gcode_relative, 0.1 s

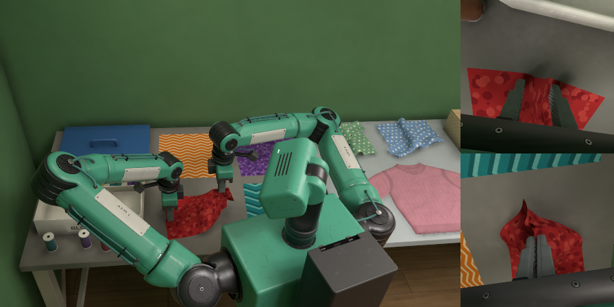R 434 36 117, 0 0 -100, -97 25 0, 2. L 473 198 19, 0 1 -100, 97 -25 0, 33. Base. Camera -484 448 1136, 68 -32 -66, -39 -92 5

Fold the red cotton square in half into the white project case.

T1 G91 G1 X0.0 Y0.0 Z0.0 A0.0 B0.0 C0.0 S0.3
T2 G91 G1 X-0.4 Y-0.9 Z-0.5
